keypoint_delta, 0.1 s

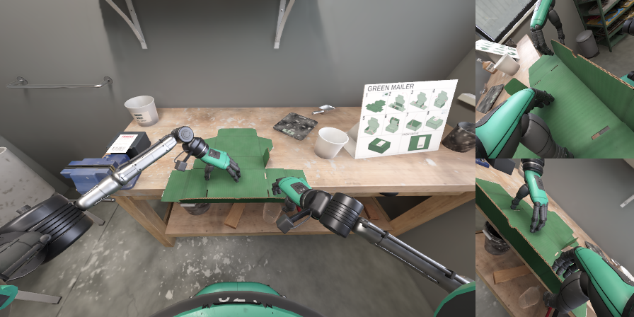R 138 458 263, -5 98 18, -31 -19 93, 39, tips 15 20 124, 21 74 125, 4 74 126, -12 75 122, -28 77 110. L -61 488 371, 3 100 1, -100 3 5, 96, tips 15 9 123, 21 -106 124, 4 -106 126, -13 -107 122, -28 -104 102. Base. Head 0 43. Camera 503, 0 71 70, 100 0 0

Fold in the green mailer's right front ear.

R501501503500501494498499503t500499500i500500500m500500500r500500500l500500500 L505514501489495497489505498t498499500i500500500m498496500 B500500500
